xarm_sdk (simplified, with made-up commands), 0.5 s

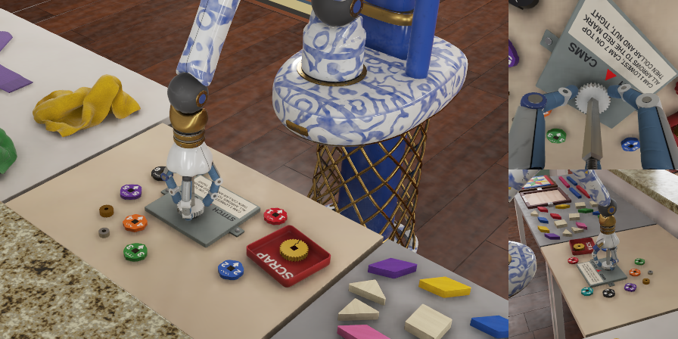R 523 9 37, 1 0 -100, -12 99 0, 50, tips 0 -34 146, 28 16 147, -29 16 146. Base. Camera 1387 925 980, -62 -54 -56, -66 75 2
arm.set_servo_cartesian([523.2, 8.7, 37.1, -179.9, 0.5, -173.0])
arm.set_gripper_position(302)
arm.move_thumb(0.0, -34.0, 146.1)
arm.move_index(28.3, 16.2, 146.6)
arm.move_middle(-28.8, 16.2, 146.1)
base.move(0.0, 0.0, 0.0)

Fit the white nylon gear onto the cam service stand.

arm.set_servo_cartesian([523.5, 8.7, 36.7, -179.9, 0.6, -173.0])
arm.set_gripper_position(375)
arm.move_thumb(0.0, -39.9, 146.3)
arm.move_index(34.2, 19.8, 146.7)
arm.move_middle(-33.7, 19.5, 146.2)
base.move(-0.1, 0.0, 0.0)
